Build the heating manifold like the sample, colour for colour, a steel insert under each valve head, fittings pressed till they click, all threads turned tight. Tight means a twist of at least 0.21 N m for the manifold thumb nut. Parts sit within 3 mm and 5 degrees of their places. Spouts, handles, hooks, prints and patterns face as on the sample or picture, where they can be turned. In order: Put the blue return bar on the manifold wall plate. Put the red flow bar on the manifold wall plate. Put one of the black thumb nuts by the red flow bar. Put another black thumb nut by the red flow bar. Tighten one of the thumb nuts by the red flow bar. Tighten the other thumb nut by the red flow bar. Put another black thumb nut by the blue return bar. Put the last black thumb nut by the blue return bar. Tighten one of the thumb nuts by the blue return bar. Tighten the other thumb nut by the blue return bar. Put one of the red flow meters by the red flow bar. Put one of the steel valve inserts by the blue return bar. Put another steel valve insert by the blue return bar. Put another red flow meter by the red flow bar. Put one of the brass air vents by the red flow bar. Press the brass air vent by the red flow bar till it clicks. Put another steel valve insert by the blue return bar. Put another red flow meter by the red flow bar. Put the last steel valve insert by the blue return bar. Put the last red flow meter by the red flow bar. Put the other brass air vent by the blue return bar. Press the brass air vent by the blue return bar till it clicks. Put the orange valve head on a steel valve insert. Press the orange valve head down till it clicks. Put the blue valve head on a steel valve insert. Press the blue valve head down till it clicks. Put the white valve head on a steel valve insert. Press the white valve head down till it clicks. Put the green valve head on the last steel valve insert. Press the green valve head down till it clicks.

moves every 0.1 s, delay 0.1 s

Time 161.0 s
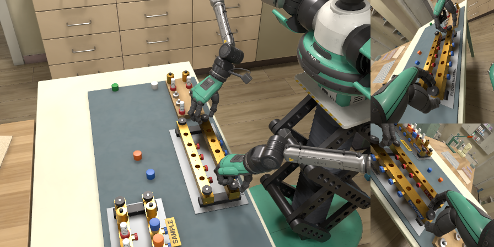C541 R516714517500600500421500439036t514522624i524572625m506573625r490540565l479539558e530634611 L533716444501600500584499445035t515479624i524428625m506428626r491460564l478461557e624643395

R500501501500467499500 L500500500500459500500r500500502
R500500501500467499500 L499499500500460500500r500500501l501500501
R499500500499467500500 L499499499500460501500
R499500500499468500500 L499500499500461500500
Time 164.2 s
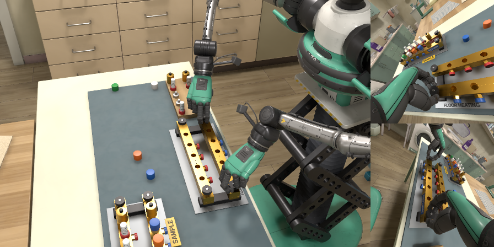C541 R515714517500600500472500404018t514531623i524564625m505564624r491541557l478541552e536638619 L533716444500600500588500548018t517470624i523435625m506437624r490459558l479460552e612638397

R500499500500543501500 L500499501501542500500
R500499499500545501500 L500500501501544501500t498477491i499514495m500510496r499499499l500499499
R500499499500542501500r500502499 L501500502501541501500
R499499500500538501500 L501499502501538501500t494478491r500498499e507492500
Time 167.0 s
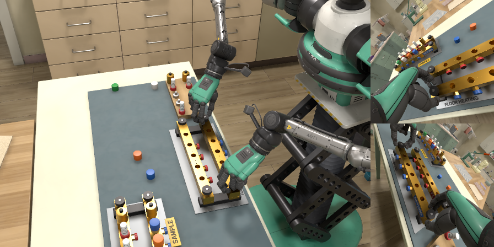C541 R516714517500600501449500414027t515526625i524569625m506568626r490540566l479539560e536640619 L533715445500600501579499561027t515473624i524432625m507430625r490460566l479461560e610652399

R500500500499496500500t500505500i500495500m500494500 Lt500496500i500504500
Rt500499500i500495500m500495500 L501500500t500501500i500504500m500505500
Rt501508498i499496499m500497498 Li500502500m500505500
R501500500501506499500t502518494i499492497m500492496r500500497l500500497 L500500500500506499500t500498500i499501500m500501500
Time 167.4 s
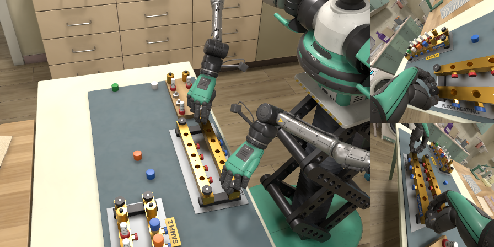C541 R515714517499600499455499411022t515527625i524565626m506564626r490541566l479539560e537640620 L533715445499600500572500569023t515473625i524435625m507435626r490460566l479461560e608652399

R502501501501524499500t502525491i498489496m499490495l501500497 L500500500500524499500t501485496i499506498m499505497r500500498l500499498e519490493
R501500500500541500500t502522493r500500497 L501500501500541500500t502475492i498510496m499509495r500500497l501500497
R501499500500553501500t504523492i498488496m499488495r500500497l501501497 L501500500500552501500t502477492i499511496l501499497
R500499499500557501500t508525491i498486496m500486494 L501500500500556501500t500478492i498512496m500509496r500500497l501499497e536483493
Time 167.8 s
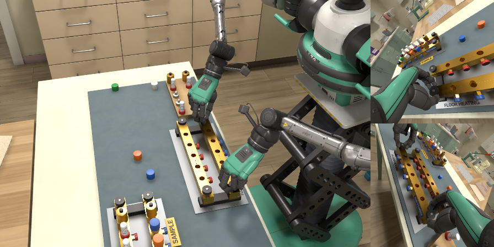C541 R516715517501600500426500433018t510531623i524564625m506564625r490540563l479539557e533644615 L533716444501600500593499537018t518469624i524435625m505437624r490460564l479461558e619648396

R499499500500553502500t512528489i497486495m500484493r500500497 L500499501501553501500t496477491i498515495m501510496r500500497
R499499501500546501500t517528489m499482492r500500497l500500498 L500499503501547501500t492475490i497517495m501511496l500500498
R500499502501540501500t521529489i497490496l500500498e484512461 L500499502501540501500t489475490i498518495r500500497l500500498
R501498501501526500500t523529489i497489496r500501497l500500498 L501498502500526501500t486475489i498517494l500500498
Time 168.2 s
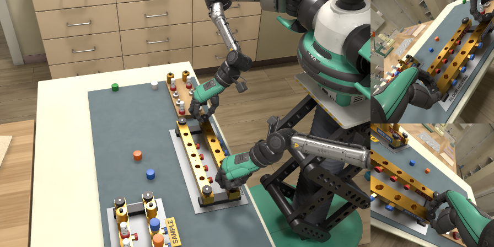C541 R515715516500600499400500495013t502533622i525560624m507563625r490540559l479540554e526650600 L532716444501600500595499470014t527467623i523435625m505440623r490460561l479460555e625643395

Rt516526491m499486494l500501498 Lt484475489r500499497l500499498
Lt483475489l500499498
Lt481475489i498514495r500499498l500499498
Rr499501499l500501499 L501499501
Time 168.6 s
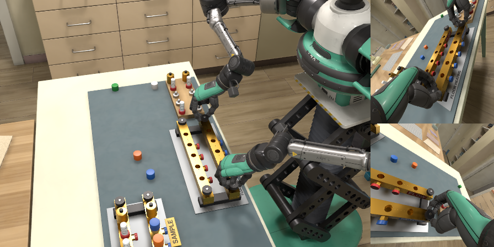C541 R515715517500600500401500512011t503536622i525562625m506561624r490541557l479541551e525651597 L532716444500600500590500456012t527466623i523437625m505439624r490459558l478459552e625643395

R501498498500500500500t514521492i497489496m500491495r499501500l500501500 Lt491488496i499508498m501505498
Rt513508498i498497498m500499498r500499502l501499502 L501498501t501500500i500501500m500501500r500500501l500500501
R501497498t511492502i500507500m500508501r500499505l501498506 Lt500501500i500499500m500499500
Rt510487503i500510501m500511502r500499508l501498507 L501498501t499502500i500499500m500498500
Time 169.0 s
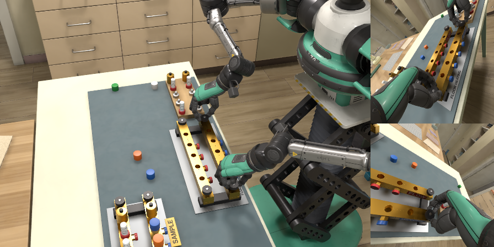C541 R515715517500600500401500512013t503535622i524563625m507562624r490541558l479541552e525651597 L532716444500600500590500456014t529467623i524436626m504439624r490459557l478459552e625643395

R501494497t512486503i499509501m500511502r500499507 L501494501t498502500i500499499m500497500
R500489499t510490501m500505500l500499504 L501488501t498503500i500498499m500497500
R496485504500499500500t504497500i500501500r500500502l500500502 L504481495500500500500t497506500i499496499m500496499r500500501l500501501
R488483513500497500500t500501500i500499500m500499500l500500501 L509477484500498500500t493512501i500490500m501490500r500502503l501501503
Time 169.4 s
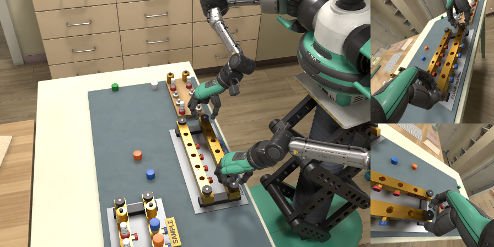C541 R515711517500600500401500511038t518520625i523573626m506572625r490540566l479539560e525649598 L533712444500600500590500456021t527470623i523433625m504435624r490459558l478459553e627642395

R479486523500494500500 L514476471500496500500t491511501i500493501r500502503l500500503
R470488532500491501500 L518478461500495500500t491507501i501495501m502493501r500502503l500500503
R466494536500489501500 L521481455500494500500t494503500r500500502l500500503
R467500534500490501500e526489540 L522482452500493500500r500500502
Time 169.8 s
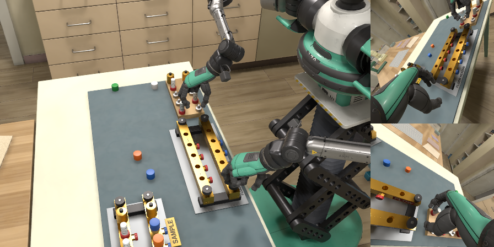C541 R504706528499600500400499500035t516522625i523572626m506572626r490540566l479539560e532645614 L540703430499600500592501462040t517481624i524425626m506425625r490461562l478460556e641640395

R475509527500492501500 L522483451500493499500t498501500r500500502
R485518516500494501500 L522485450500493499500r500500502l500500501
R494522507500495501500 L522486450500493499500
R498520502 L523486450500493500500r500499502l501501502e525501509
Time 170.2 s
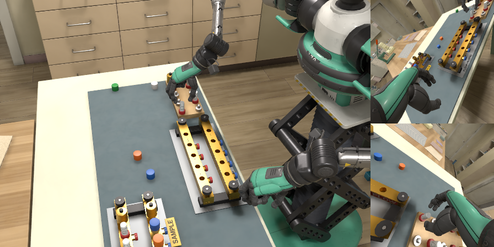C541 R497711536498600500400498491035t515522625i523572626m506572626r490540566l479539560e538644621 L547697412500600500595500470041t515482624i524425626m506425625r490461564l478460558e651638398

R500513500 L521487453500494500500e521502508
R501506500 L519489459500495500500e515502506
R500500500 L515491467500496500500e510500504
L511495477500497499500e506501502
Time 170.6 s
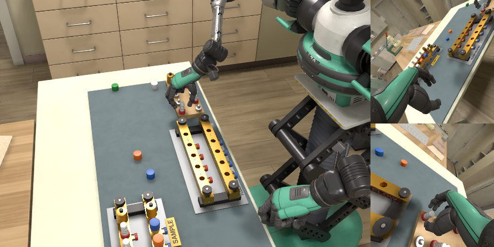C541 R497715536497600499401497490035t515522625i523572626m506572626r490540566l479539560e538646621 L556692393499600501598501478042t515482624i524425626m506425625r491460566l479461560e661639402

L506497486
hold
hold
hold
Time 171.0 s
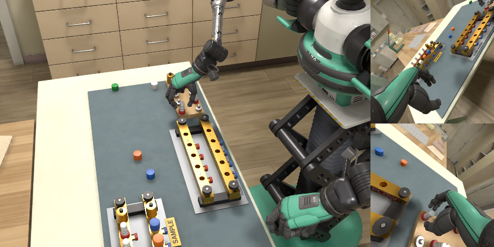C541 R497716536497600499401497490035t515522625i523572626m506572626r490540566l479539560e538645621 L558691389500600501598500480042t515482624i524425626m506425625r491460566l479461560e662639402

hold
L501500500
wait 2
R500499499
hold
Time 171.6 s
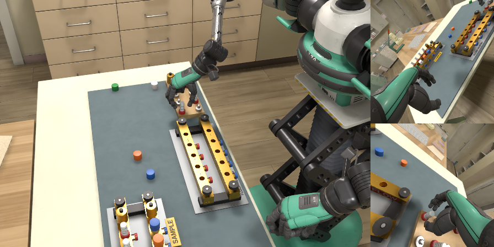C541 R497716536497600499401497490035t515522625i523572626m506572626r490540566l479539560e538645621 L558691389500600500598500480042t515482624i524425626m506425625r491460566l479461560e662639402

hold
hold
R499503501t500502500i500499500m500499500
R499507501t500507499i500497499m500497499r500500499l500500499
R499509501t499503500i500497500m500497500r499500500l501500500
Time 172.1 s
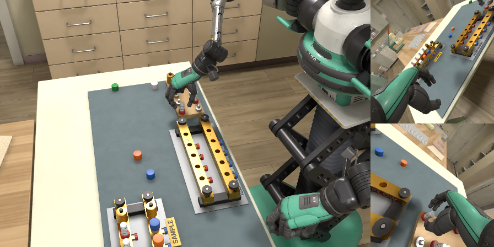C541 R497716536497600500401497490034t516523625i523571626m506571626r490540566l479539560e538646621 L558691389500600500598500480042t515482624i524425626m506425625r491460566l479461560e662639402

R500508500t500503499m500498499r500500499l501500500
R500505500t500506498i500497499m500496499r500500499l500500499
R501503500t500504500i500496500m500496500r500500501l499500500
Rt500502501i500496500r500500501l500500501
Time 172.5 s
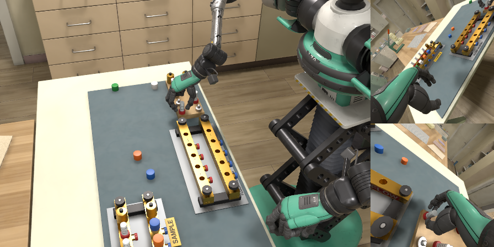C541 R496719536497600499401497490022t515530623i523566625m506566624r490540565l478539559e538647620 L558691389500600500598500480042t515482624i524425626m506425625r491460566l479461560e662639402

Rt500500501m500497501l500500501
Rt500503500i500496500m500496500l501500500
Rt500504500i500496500m500495500
Rt500504500i500496500m500495500
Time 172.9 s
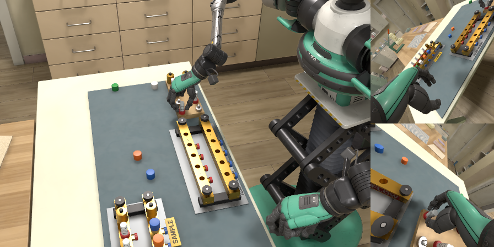C541 R497719536497600499401497490015t515532624i523562625m506562625r490540566l479539560e538647620 L558691389500600500598500480042t515482624i524425626m506425625r491460566l479461560e662639402

Rt500504500i500495500m500495500
Rt500502500i500495500m500495500
Rt500499500i500495500m500494500
Rt500504499i500499499m500499499
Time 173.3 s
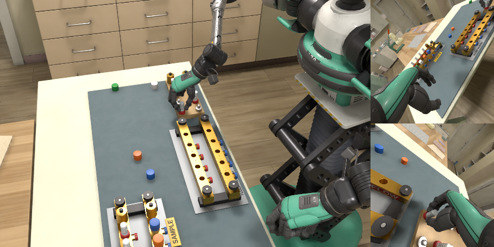C541 R497719536497600499401497490010t515532625i524557626m506557626r490540566l479539560e538647620 L558691389500600500598500480042t515482624i524425626m506425625r491460566l479461560e662639402

R500497500t501511497i499498499m500498498r500500498l500500499
R500490500t501518495i499496498m499496497r500500497l500500497
R500480499t501517494i499493497m499493496l501500497
R500473497i499492497m499492496r500500497
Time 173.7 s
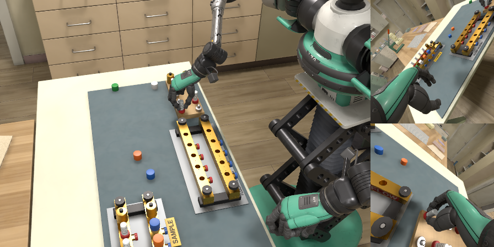C541 R496717536497600499401497490008t516535624i524558625m506558625r490540564l479539558e538646620 L558691389500600500598500480042t515482624i524425626m506425625r491460566l479461560e662639402

R502470490m500491496r500500497l501501497
R504471480m500492497e488491487
R506475466r500500497l500500498e478493473
R508481454r500500497l500500498e471495458
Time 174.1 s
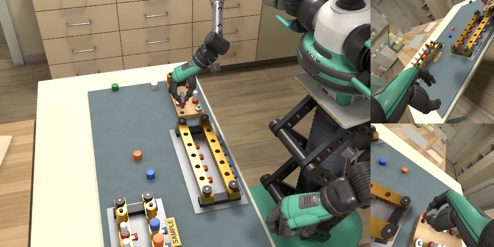C541 R498705531497600499401497490007t516536624i524558625m506558625r490540561l479540555e536643619 L558691389500600500598500480042t515482624i524425626m506425625r491460566l479461560e662639402

R510487445
R510490442
R511494442r500501498l500501498
R511496442e483502441
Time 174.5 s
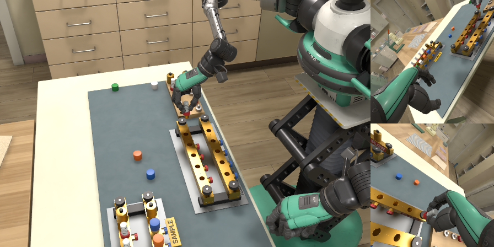C541 R502700506498600500401498490007t516536624i524558625m506558625r490540558l479540552e523643594 L558691389500600500598500480042t515482624i524425626m506425625r491460566l479461560e662639402

R511497442e488500440
R510497442r499501499l500501499e493501441
R511499442e498503442
R511499442e503503442
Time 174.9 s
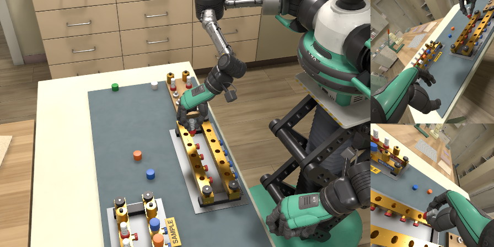C541 R506699483498600500401498490007t516536624i524558625m506558625r490541556l478542551e519644570 L558691389501600500598500480042t515482624i524425626m506425625r491460566l479461560e662639402

R511500443t501514495r500502499e508503443
R511502444e512504445
R510505449e515505451
R508509458e515506460
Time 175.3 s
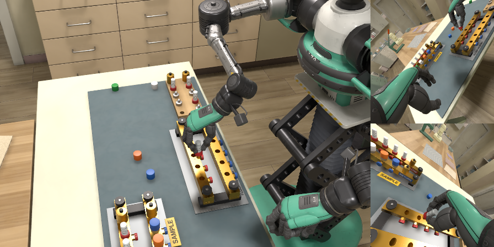C541 R510700460498600500401498490007t516535624i524558625m506558625r490543556l478542551e524645547 L558691389500600500598500480042t515482624i524425626m506425625r491460566l479461560e662639402

R505513472
R502515487
R500512497
hold
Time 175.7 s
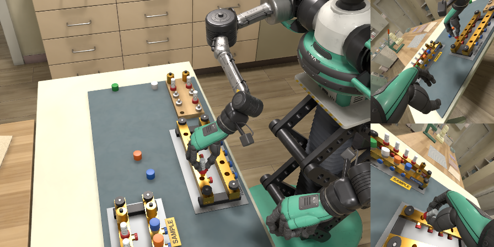C541 R512705452498600500401498490007t516535624i524558625m506558625r490543556l478542551e527647540 L558691389500600500598500480042t515482624i524425626m506425625r491460566l479461560e662639402

hold
hold
hold
R500501500499500502500
R500502500499500504500
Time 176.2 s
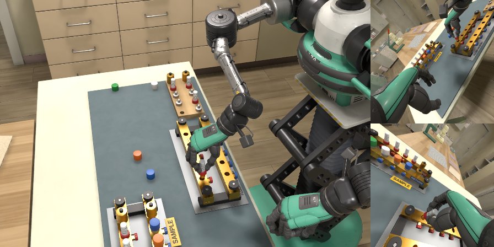C541 R512706452497600500401497490007t516535624i524558625m506558625r490543556l478542551e527648540 L558691389500600500598500480042t515482624i524425626m506425625r491460566l479461560e662639402

R501503501
R501503500
R500504500
R500505500
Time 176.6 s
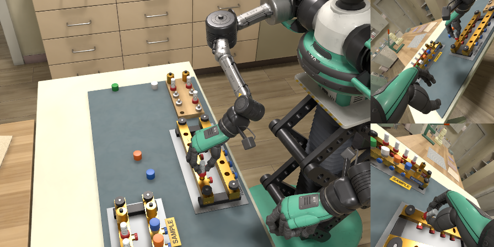C541 R512708452494600499401494490007t516535624i524558625m506558625r490543556l478542551e527649540 L558691389500600500598500480042t515482624i524425626m506425625r491460566l479461560e662639402

R500506501
R500506500
hold
R500501500
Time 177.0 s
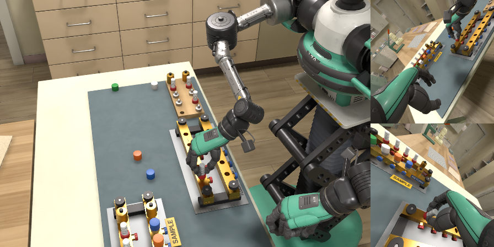C541 R512710452494600499401494490007t516535624i524558625m506558625r490543556l478542551e527650540 L558691389500600500598500480042t515482624i524425626m506425625r491460566l479461560e662639402

hold
hold
R500503500
R500507500i498492497
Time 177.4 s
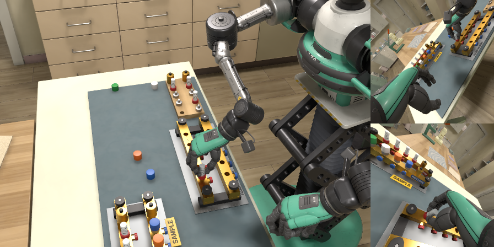C541 R512710452494600499401494490007t516535624i524558625m506558625r490543556l478542551e527651540 L558691389500600500598500480042t515482624i524425626m506425625r491460566l479461560e662639402

R500510500
R500510500
R501511500
R501514500
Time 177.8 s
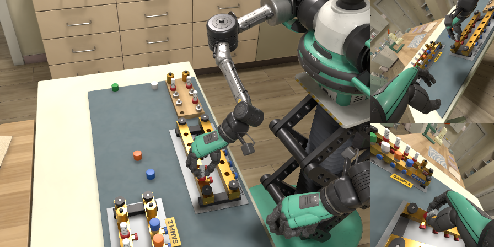C541 R512712452493600498401493490007t515535624i524557625m506557624r490543556l478542551e528652539 L558691389500600500598500480042t515482624i524425626m506425625r491460566l479461560e662639402

R501516500
R500518500
Re501504499
R498501499500500500500
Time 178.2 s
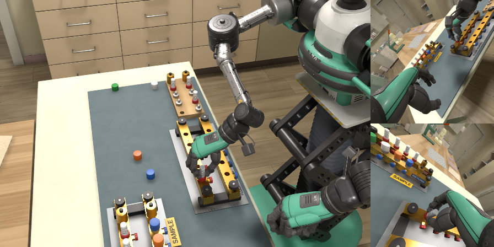C541 R512712452493600498401492490007t515534624i524556624m506557623r490543556l478542551e528652539 L559691390500600500598500480042t515482624i524425626m506425625r491460566l479461560e662639402

hold
hold
R499502499t502517495i499495499
L500500500
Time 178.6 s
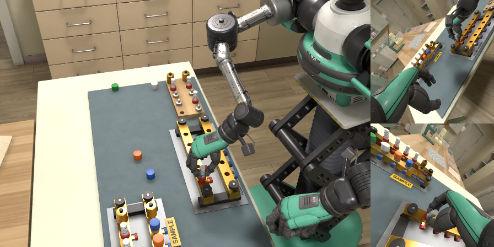C541 R511712452493600498401492490007t515534624i523556624m506556624r490543556l478542551e528651539 L558691389500600500598500480042t515482624i524425626m506425625r491460566l479461560e662639402

hold
R499502499
R499501500
R500500500
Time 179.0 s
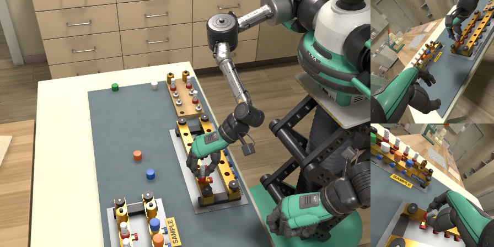C541 R512712452493600498401492490007t515534624i524556625m506557625r490543556l478542551e528651539 L558691389500600500598500480042t515482624i524425626m506425625r491460566l479461560e662639402

hold
R499500500t501513496i499496498m500495497
R499499500t501511497m500495498
Rt501509497i499497498m500496498
Rt500508498i499497499
hold
Rt500508498i499498499m500497498r500500501l500500501
hold
Rt500505499i500498500m500498499
R500500500t500501500i500499500m500499500r500500499l500500499
Rt500499500i500501500m500501500
Rt500499500m500501500
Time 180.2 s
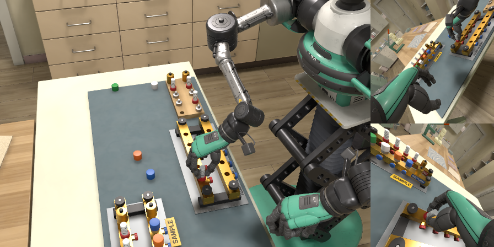C541 R512712452493600498401492490010t515533625i524558625m506558625r490543556l478542551e528651540 L558691389500600500598500480042t515482624i524425626m506425625r491460566l479461560e662639402

R500498500t500498500i500502500m500502500
R500492501t500498500i500503500m500503500
R499485505t500497500i500503500m500503500
R497483517t500493499i500509500m500509500r500499504l501499504
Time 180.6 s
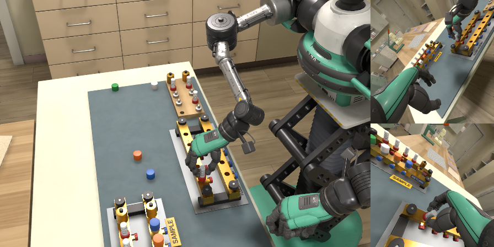C541 R511709453493600498401492490016t515530625i524561625m506561625r490543556l478542550e527650541 L558691389500600500598500480042t515482624i524425626m506425625r491460566l479461560e662639402

R494486531t500490499i500512500m500513500l501499503
R491492546500500499500t500491500i500511500r500498507l501498506
R489497555t500495500r500500504l500499502
R489500559501500499500r500500504l501498503e489495556
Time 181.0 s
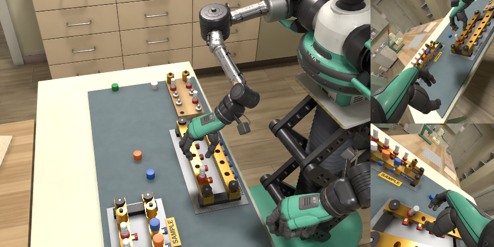C541 R508705469493600498401493490038t515520624i524573625m506573625r490541562l478540556e521649557 L558691389500600501598500480042t515482624i524425626m506425625r491460566l479461560e662639402

R489502559r500500502l501499503e493494557
R490503558501500499500r500500502e498494557
R490505559r500500502e502496558
R489504558501500499500l500500501
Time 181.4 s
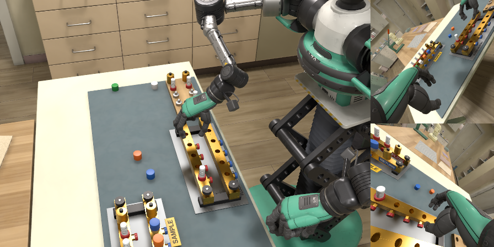C541 R505706490494600498401493490038t515520624i524574625m506574625r490541564l479539558e520647574 L558691389500600501598500480042t515482624i524425626m506425625r491460566l479461560e662639402

R488505558r500499501
R489504558501500499500r500499501
R489505559e523494557
R490505558l500501501e527492555
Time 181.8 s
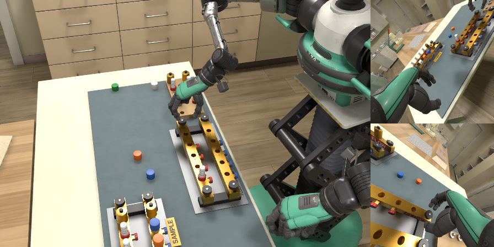C541 R500708516495600499401495490038t515520624i524574625m506574625r490540566l479538559e527645604 L558691389500600501598500480042t515482624i524425626m506425625r491460566l479461560e662639402

R489506557500500499500e532493553
R490509557e535495547
R490511554501500499500e536497542
R492514544e530499531
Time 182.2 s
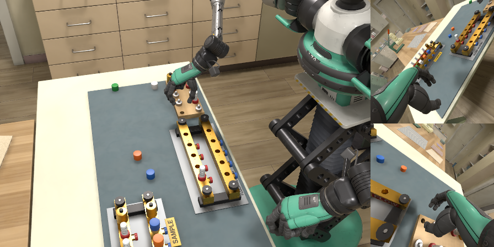C541 R495711539495600499401495490038t515520624i524574625m506574625r490540566l479539560e541643624 L558691389500600500598500480042t515482624i524425626m506425625r491460566l479461560e662639402

R494516532
R496516517
R499515506
R500509500
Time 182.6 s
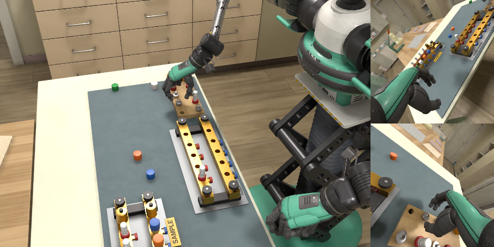C541 R494718548496600499401496490038t515520624i524574625m506574625r490540566l479539560e546644628 L558691389500600500598500480042t515482624i524425626m506425625r491460566l479461560e662639402

hold
hold
R500505500m500499500
R500511500t500504500i500496500m500495500
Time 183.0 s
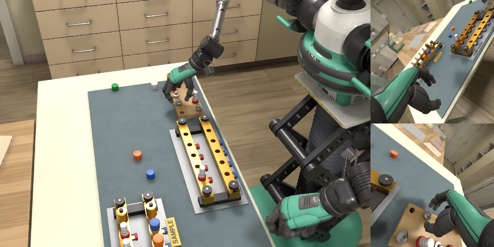C541 R494719548496600500401496490038t515520624i524574625m506574625r490540566l479539560e546644628 L558691389500600500598500480042t515482624i524425626m506425625r491460566l479461560e662639402

R500511500
Rt500504500i500496500m500495500
R500501500t500503500i500496500m500495500
Rt500504500i500496500m500495500
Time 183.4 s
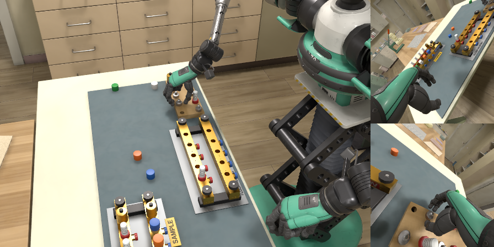C541 R494722547496600500401496490029t515524624i524569625m506567625r490540566l479539560e545645627 L558691389500600500598500480042t515482624i524425626m506425625r491460566l479461560e662639402

Ri500496500m500495500
Rt500504500i500496500m500495500
Rt500504500i500496500m500495500
Rt500505500i500496500m500495500
